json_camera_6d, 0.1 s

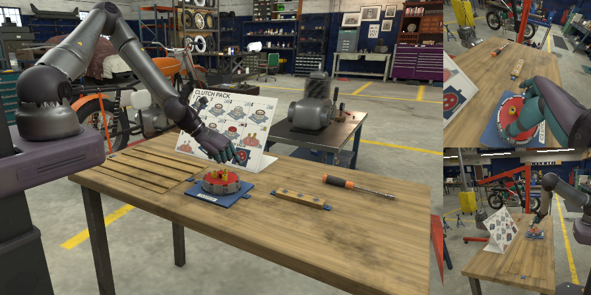R 12 40 1027, 24 73 64, 84 18 -51, 72, tips 15 -12 123, 15 105 124, 6 43 74, -10 40 66, -21 39 60. Base. Camera 489, 0 -94 -34
{"arm": {"position": [0.012, 0.040, 1.027], "rotation": [0.487, -0.664, 0.568, 0.840, 0.177, -0.513], "gripper": 0.072, "thumb": [0.015, -0.012, 0.123], "index": [0.015, 0.105, 0.124], "middle": [0.006, 0.043, 0.074], "ring": [-0.010, 0.040, 0.066], "little": [-0.021, 0.039, 0.060]}, "base": [0.000, 0.000, 0.000]}

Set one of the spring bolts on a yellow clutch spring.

{"arm": {"position": [0.015, 0.039, 1.026], "rotation": [0.494, -0.656, 0.571, 0.835, 0.175, -0.521], "gripper": 0.070, "thumb": [0.015, -0.008, 0.124], "index": [0.015, 0.103, 0.125], "middle": [0.006, 0.043, 0.074], "ring": [-0.010, 0.040, 0.066], "little": [-0.022, 0.040, 0.060]}, "base": [0.000, 0.000, 0.000]}
